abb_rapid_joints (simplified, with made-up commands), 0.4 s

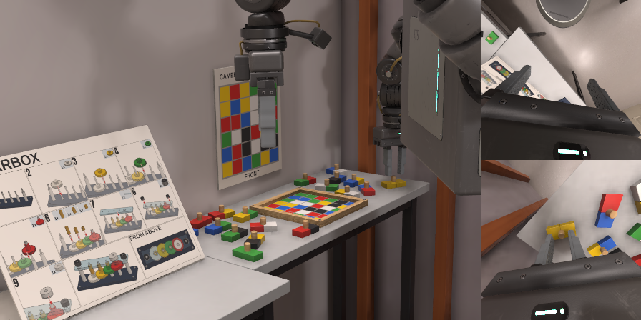R joints 62 117 -117 84 -39 17 132, 15 -770 45, 0 0 -100, 94 35 0, 28. L joints 130 11 -102 123 -64 31 -155, 382 64 330, 0 0 -100, 0 100 0, 110. Torso joints 770. Base. Camera 414 1119 539, 1 -97 -23, -100 0 -3
T_ROB_R: MoveAbsJ [62.1,116.9,-116.6,84.2,-38.9,17.1,131.6], v10, fine, tool0;
T_ROB_R: g_MoveTo 28.4;
T_ROB_L: MoveAbsJ [130.3,11.2,-101.7,122.7,-64.4,31.1,-155.3], v10, fine, tool0;
T_ROB_L: g_MoveTo 110.0;
Set_torso [770.0];
Set_base [0.0,0.0,0.0];

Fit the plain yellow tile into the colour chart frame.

T_ROB_R: MoveAbsJ [64.1,115.3,-120.4,83.0,-36.7,16.6,131.7], v50, fine, tool0;
T_ROB_R: g_MoveTo 0.4;
T_ROB_L: MoveAbsJ [130.3,11.3,-101.7,122.9,-64.4,31.1,-155.3], v10, fine, tool0;
